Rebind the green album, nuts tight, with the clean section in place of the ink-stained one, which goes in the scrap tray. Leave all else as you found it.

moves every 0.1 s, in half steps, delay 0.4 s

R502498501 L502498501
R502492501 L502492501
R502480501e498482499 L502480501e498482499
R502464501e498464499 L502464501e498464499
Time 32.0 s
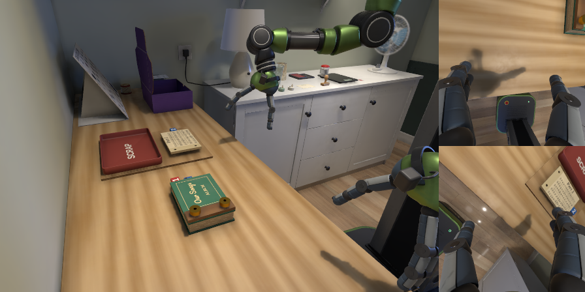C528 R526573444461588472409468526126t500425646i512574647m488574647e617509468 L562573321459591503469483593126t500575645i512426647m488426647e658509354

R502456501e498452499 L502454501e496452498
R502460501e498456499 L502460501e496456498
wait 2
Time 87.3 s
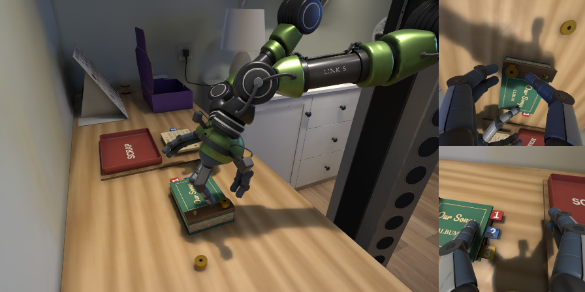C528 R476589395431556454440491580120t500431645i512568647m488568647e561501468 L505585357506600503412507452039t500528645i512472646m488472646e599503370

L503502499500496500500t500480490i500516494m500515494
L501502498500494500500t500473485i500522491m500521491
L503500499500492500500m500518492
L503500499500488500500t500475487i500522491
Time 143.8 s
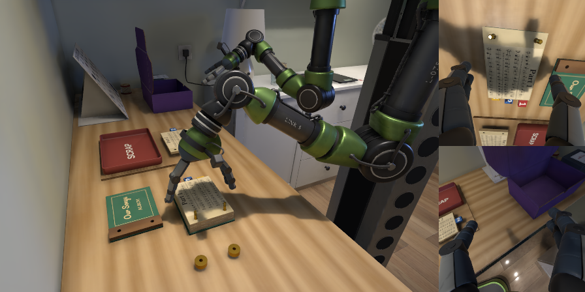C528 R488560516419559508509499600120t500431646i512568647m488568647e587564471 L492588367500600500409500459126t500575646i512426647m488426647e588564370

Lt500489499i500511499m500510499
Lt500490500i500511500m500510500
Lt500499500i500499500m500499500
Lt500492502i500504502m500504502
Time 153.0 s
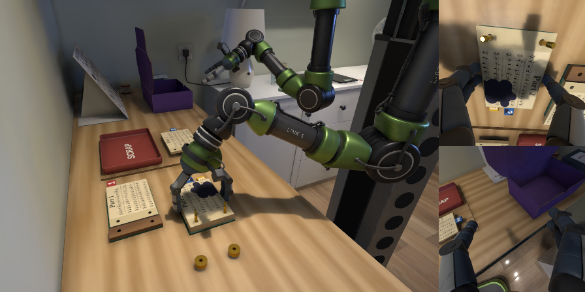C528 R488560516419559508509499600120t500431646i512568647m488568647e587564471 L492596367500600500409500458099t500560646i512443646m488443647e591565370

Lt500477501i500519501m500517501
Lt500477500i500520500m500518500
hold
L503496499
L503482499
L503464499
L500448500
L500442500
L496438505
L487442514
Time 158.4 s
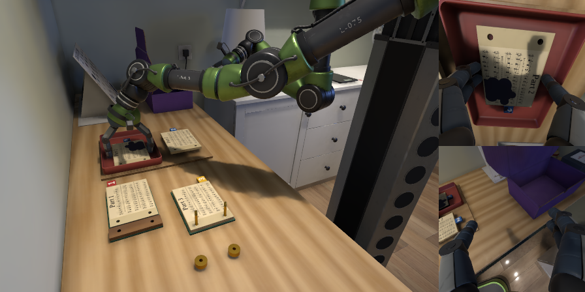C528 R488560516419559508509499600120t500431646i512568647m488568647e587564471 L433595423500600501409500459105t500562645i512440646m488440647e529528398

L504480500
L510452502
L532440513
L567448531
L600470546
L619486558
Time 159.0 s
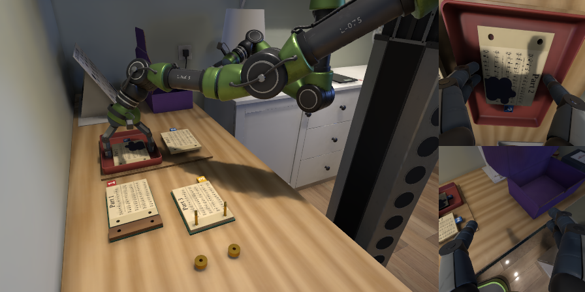C528 R488560516419559508509499600120t500431646i512568647m488568647e587564471 L433594423500600501409500459108t500563645i512438646m488438647e529528398

L624494560
L626500561498498499500
L613504555
L593510546
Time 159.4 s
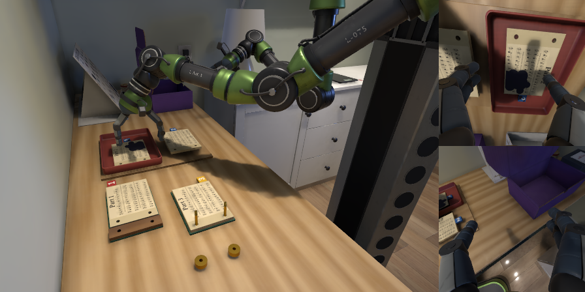C528 R488560516419559508509499600120t500431646i512568647m488568647e587564471 L443586428499600501409500459108t500563645i512438646m488438647e536536398

L565512530
L537508515
L517504506
hold
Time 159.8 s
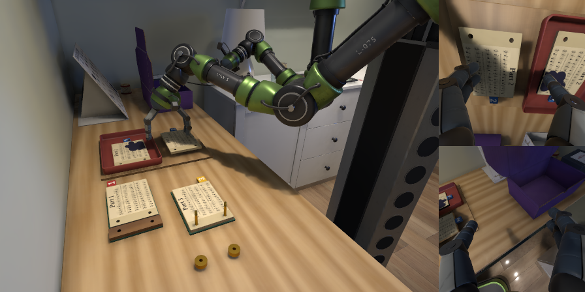C528 R488560516419559508509499600120t500431646i512568647m488568647e587564471 L462587438499600500409499459108t500563645i512438646m488438647e550546400

hold
hold
hold
hold
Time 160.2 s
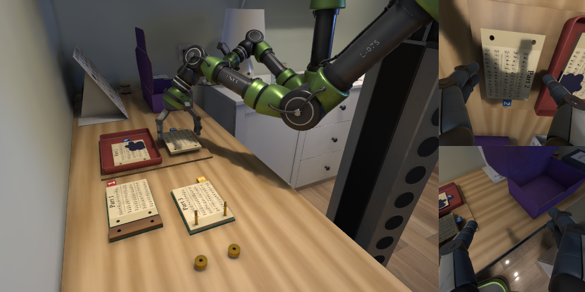C528 R488560516419559508509499600120t500431646i512568647m488568647e587564471 L469588441499600500409499459108t500563645i512438646m488438647e555549400

L502516501500502500500
L504532502
L505538503
L505530503
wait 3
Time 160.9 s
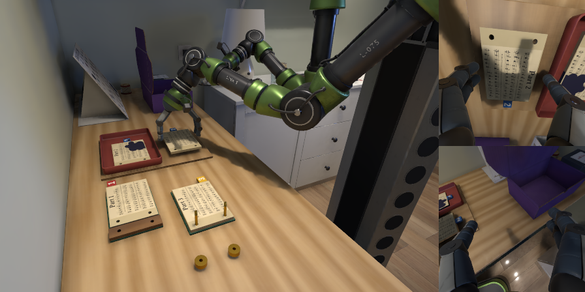C528 R488560516419559508509499600120t500431646i512568647m488568647e587564471 L469590441500600500409500459108t500563645i512438646m488438647e555549400

hold
Lt500495500i500505500m500504500
Lt500488500i500512500m500512500
Lt500493501i500505501m500504501
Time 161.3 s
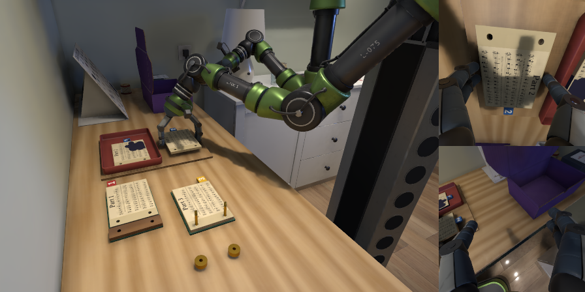C528 R488560516419559508509499600120t500431646i512568647m488568647e587564471 L469594442500600500409500459108t500563645i512438646m488438647e556549400

Lt500487501i500509501m500509501
Lt500479501i500515501m500514501
Lt500478501i500517501m500517501
Lt500477500i500519501m500519501
hold
Li500520501
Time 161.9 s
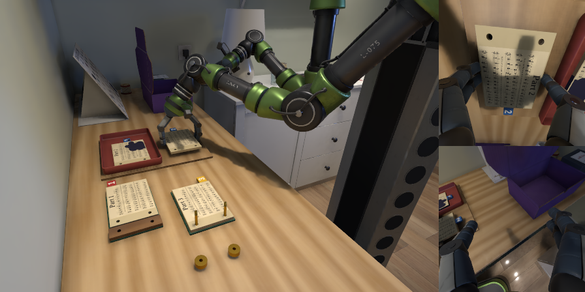C528 R488560516419559508509499600120t500431646i512568647m488568647e587564471 L469594442500600500409500459097t500557645i512442647m488442647e556549400

hold
L503496499
L503482499
L503468495
L508454473
L517450444
L528458412
L535470386
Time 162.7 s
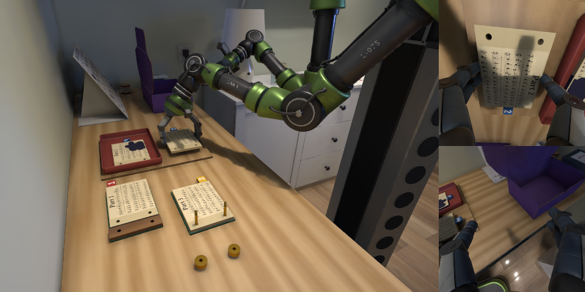C528 R488560516419559508509499600120t500431646i512568647m488568647e587564471 L469593442500600500409500459096t500556645i512443647m488443647e556549400

L539484373
L540492366
L541496365
L540498366
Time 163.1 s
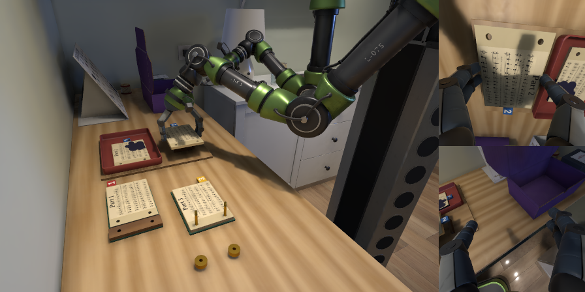C528 R488560516419559508509499600120t500431646i512568647m488568647e587564471 L472586433499600500409500459096t500556645i512443647m488443647e558552396

L541498365
L542498367500498500500
L542498367
L540498371
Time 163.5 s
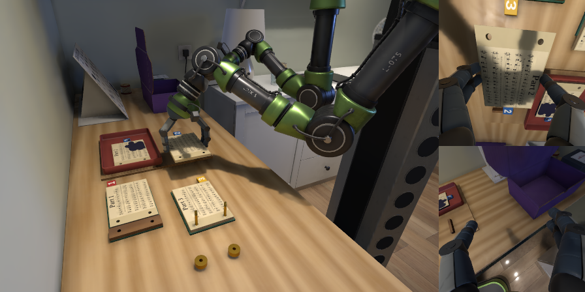C528 R488560516419559508509499600120t500431646i512568647m488568647e587564471 L478585411500600500409500459096t500556645i512443647m488443647e567558385

L536500384
L531500400
L525500423
L516498446
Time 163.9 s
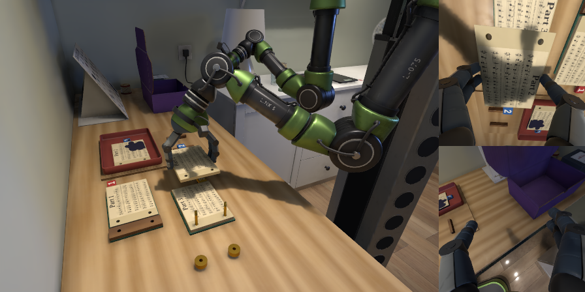C528 R488560516419559508509499600120t500431646i512568647m488568647e587564471 L485585390500600501409500459096t500556645i512443647m488443647e576562376

L510498469
hold
L504498495498500499500
hold
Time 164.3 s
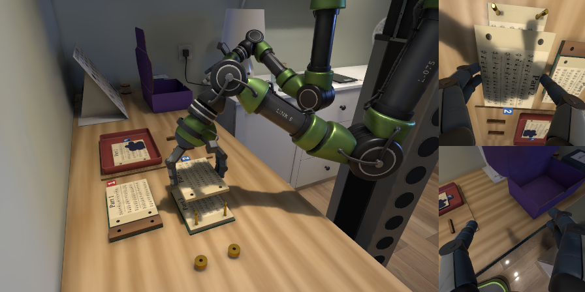C528 R488560515419559508509499600120t500431646i512568647m488568647e587564471 L489585374500600501409500459096t500556645i512443647m488443647e583564372

L503498499
hold
hold
hold
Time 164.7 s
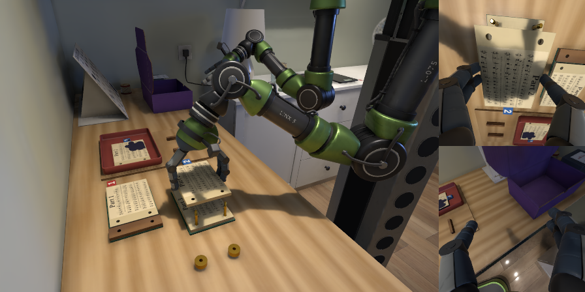C528 R488560516419559508509499600120t500431646i512568647m488568647e587564471 L490585371500600500409500459096t500556645i512443647m488443647e585564371

hold
L505500489502498501500
L507504479
L510504474
L512506475
L508506482
L505508489
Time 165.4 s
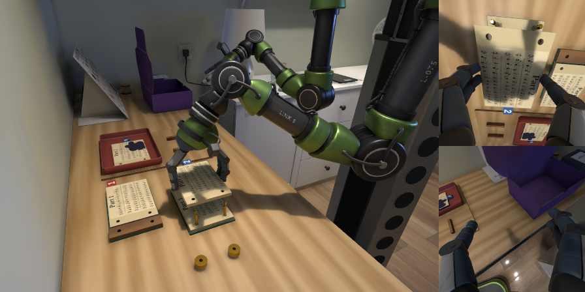C528 R488560516419559508509499600120t500431646i512568647m488568647e587564471 L490585371500600500409500459096t500556645i512443647m488443647e585564371

L502508496
L503512499
L502520501
L502528501
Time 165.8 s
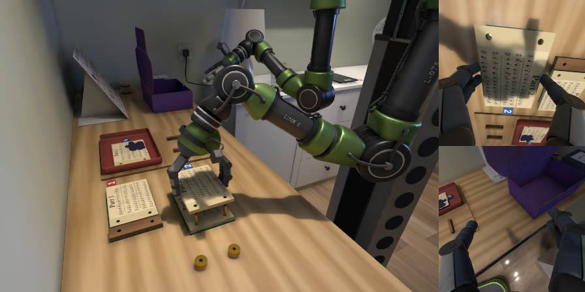C528 R488560515419559508509499600120t500431646i512568647m488568647e587564471 L492586367500600501409500458096t500556645i512443647m488443647e587564370

L502536501
L503538499
L503536499
L503528499501500503500
